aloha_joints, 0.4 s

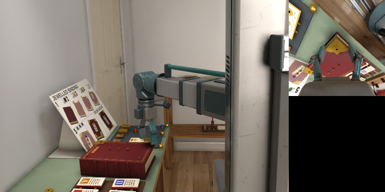R joints -44 92 60 104 0 -92 95, 498 435 89, 0 0 -100, -77 -63 0, 67. Torso joints 608. Camera -597 282 510, 97 14 -22, 13 -99 -5
[-0.770, 1.601, 0.060, 0.104, 0.001, -1.602, 1.653, 0.70, 0.608]

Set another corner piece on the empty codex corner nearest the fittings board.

[-0.771, 1.584, 0.060, 0.104, 0.001, -1.585, 1.653, 0.60, 0.608]
